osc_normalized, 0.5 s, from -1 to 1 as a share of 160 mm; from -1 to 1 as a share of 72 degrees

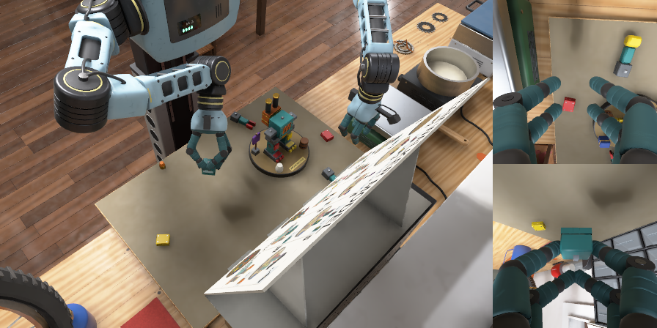R 398 -215 1025, 46 -48 -74, 72 70 -1, 25, tips 19 -19 130, 19 22 131, -19 5 126, -19 -5 125. L 553 170 986, 0 0 -100, 3 -100 0, 31, tips 19 24 131, 19 -24 131, -19 -23 131, -19 23 131. Base. Camera 853 -526 1796, -42 40 -81, 67 74 2

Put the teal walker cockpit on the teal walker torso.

[0.104, 0.717, 0.233, 0.006, -0.001, 0.323, 0.82, 0.000, 0.000, 0.000, 0.006, -0.005, -0.003, 0.000, 0.000, 0.000, 0.000, 0.000, 0.000, 0.000, 0.000, 0.000, 0.000, 0.000, 0.000, 0.44, 0.000, 0.000, 0.000, 0.000, 0.000, 0.000, 0.000, 0.000, 0.000, 0.000, 0.000, 0.000, 0.000, 0.000, 0.000]
